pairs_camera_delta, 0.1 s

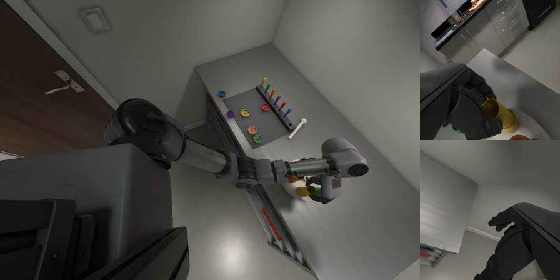R 380 517 197, 0 41 91, 99 -14 6, 96, tips 15 -12 123, 26 105 124, 5 106 125, -16 106 122, -40 102 103. L 425 212 603, -1 42 91, -22 -89 40, 30, tips 15 -23 124, 22 -67 126, 5 -68 125, -12 -43 56, -28 -40 51. Base. Head 81 66. Camera 1617, 0 -41 -91

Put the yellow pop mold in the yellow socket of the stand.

L: position x=+0 y=+0 z=+1 grip=+1 thumb thumb_x=+0 thumb_y=+1 thumb_z=+0 index index_x=+0 index_y=-1 index_z=+0 middle middle_x=+0 middle_y=-1 middle_z=+0 ring ring_x=+0 ring_y=+0 ring_z=+0 little little_x=+0 little_y=+1 little_z=+1 | base forward=+0 left=+0 turn_left=+0.0
